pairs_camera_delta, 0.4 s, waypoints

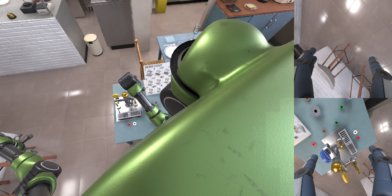R -95 -15 798, -6 57 82, -27 78 -57, 126, tips 0 -73 146, 12 72 147, -12 73 147. L -783 305 708, -44 24 86, 63 76 12, 126, tips 0 75 145, 12 -74 147, -12 -74 147. Base. Head -48 63. Camera 1756, 0 -45 -89

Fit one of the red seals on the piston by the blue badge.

R: position x=-1 y=-16 z=+7 rotation rx=+0.5 ry=+2.5 rz=+4.9 grip=-20 thumb thumb_x=+0 thumb_y=+12 thumb_z=+0 index index_x=+0 index_y=-10 index_z=+0 middle middle_x=+0 middle_y=-12 middle_z=+0 | L: position x=+0 y=+0 z=+0 | base forward=+0 left=+0 turn_left=+0.0
